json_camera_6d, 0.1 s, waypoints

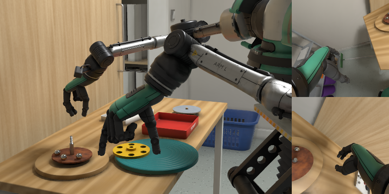R -219 49 1297, 7 93 36, -90 -10 43, 26, tips 15 26 124, 24 67 126, 6 67 126, -10 40 66, -22 39 60. L -33 101 781, 1 97 25, 100 -2 5, 64, tips 15 7 124, 15 -100 125, 6 -44 74, -10 -40 66, -21 -39 60. Base. Camera 1292, -1 -97 -25
{"right": {"position": [-0.219, 0.049, 1.297], "rotation": [-0.433, 0.350, -0.831, -0.899, -0.096, 0.428], "gripper": 0.026, "thumb": [0.015, 0.026, 0.124], "index": [0.024, 0.067, 0.126], "middle": [0.006, 0.067, 0.126], "ring": [-0.010, 0.040, 0.066], "little": [-0.022, 0.039, 0.060]}, "left": {"position": [-0.033, 0.101, 0.781], "rotation": [-0.052, -0.247, 0.968, 0.999, -0.019, 0.049], "gripper": 0.064, "thumb": [0.015, 0.007, 0.124], "index": [0.015, -0.100, 0.125], "middle": [0.006, -0.044, 0.074], "ring": [-0.010, -0.040, 0.066], "little": [-0.021, -0.039, 0.060]}, "base": [0.000, 0.000, 0.000]}

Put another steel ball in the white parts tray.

{"right": {"position": [-0.259, 0.086, 1.193], "rotation": [-0.444, 0.338, -0.830, -0.894, -0.101, 0.437], "gripper": 0.026, "thumb": [0.015, 0.026, 0.124], "index": [0.024, 0.067, 0.126], "middle": [0.006, 0.067, 0.126], "ring": [-0.010, 0.041, 0.065], "little": [-0.021, 0.039, 0.060]}, "left": {"position": [-0.034, 0.101, 0.780], "rotation": [-0.052, -0.254, 0.966, 0.999, -0.014, 0.050], "gripper": 0.064, "thumb": [0.016, 0.007, 0.124], "index": [0.015, -0.101, 0.125], "middle": [0.006, -0.044, 0.073], "ring": [-0.010, -0.041, 0.065], "little": [-0.021, -0.039, 0.058]}, "base": [0.000, 0.000, 0.001]}
